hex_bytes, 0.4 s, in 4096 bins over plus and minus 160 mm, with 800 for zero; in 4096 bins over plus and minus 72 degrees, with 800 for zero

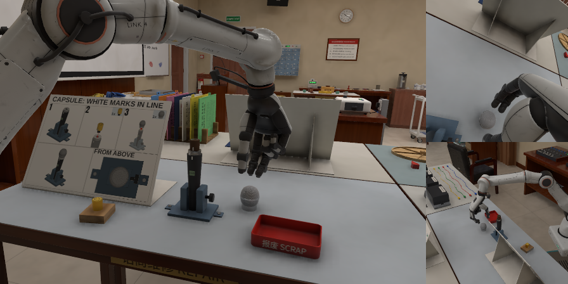R 102 251 782, -20 94 -29, 51 35 78, 59, tips 21 26 177, 34 106 179, 9 106 178, -14 58 90, -31 57 80. Camera 364, 1 23 97, 100 -3 0

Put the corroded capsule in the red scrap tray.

93759857F75E8AAA3592A8008008008008008008008008008017E882B80F7F8819
